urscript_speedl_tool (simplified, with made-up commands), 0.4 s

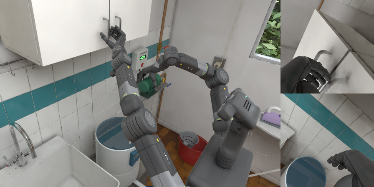R 86 518 934, 0 100 0, -81 0 58, 96, tips 15 -12 123, 21 106 124, 4 106 125, -13 107 122, -28 104 102. L -138 271 974, -75 -40 52, -57 0 -82, 43, tips 15 -17 125, 21 -75 126, 4 -75 125, -12 -75 122, -27 -84 111. Camera 1905, 5 52 85, 100 -10 0

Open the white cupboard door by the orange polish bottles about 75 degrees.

right: speedl(in_tool([0.001, -0.001, 0.000, 0.00, 0.00, 0.00]), a=5)
right: rq_move(0)
right: set_thumb([0.000, 0.000, 0.000])
right: set_index([0.000, 0.000, 0.000])
right: set_middle([0.000, 0.000, 0.000])
right: set_ring([0.000, 0.000, 0.000])
right: set_little([0.000, 0.000, 0.000])
left: speedl(in_tool([-0.001, 0.002, 0.000, 0.00, 0.00, 0.00]), a=5)
left: rq_move(182)
left: set_thumb([0.000, -0.014, 0.000])
left: set_index([0.000, 0.018, 0.000])
left: set_middle([0.000, 0.016, 0.000])
left: set_ring([0.000, 0.016, 0.000])
left: set_little([0.000, 0.000, 0.000])
